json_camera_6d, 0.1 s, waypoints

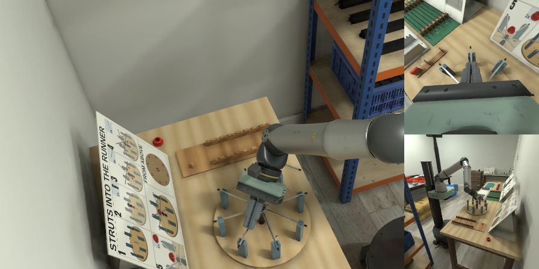R 119 222 1338, -29 95 13, -87 -32 38, 3. Base. Camera 1313, -11 -61 -79
{"arm": {"position": [0.119, 0.222, 1.338], "rotation": [-0.398, 0.002, -0.917, -0.869, -0.322, 0.376], "gripper": 0.003}, "base": [0.000, 0.000, 0.000]}

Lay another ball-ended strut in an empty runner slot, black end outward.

{"arm": {"position": [0.121, 0.226, 1.347], "rotation": [-0.390, 0.003, -0.921, -0.870, -0.329, 0.367], "gripper": 0.000}, "base": [0.000, 0.000, 0.000]}
